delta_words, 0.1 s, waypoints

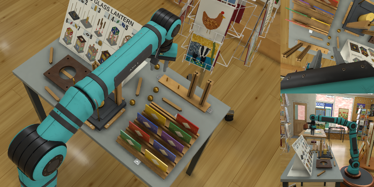R 109 935 757, 0 100 0, -99 0 12, 37. Camera 1172, 3 83 56, 100 -4 0

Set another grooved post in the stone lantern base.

R right 53 down 6 away 9 cw 9
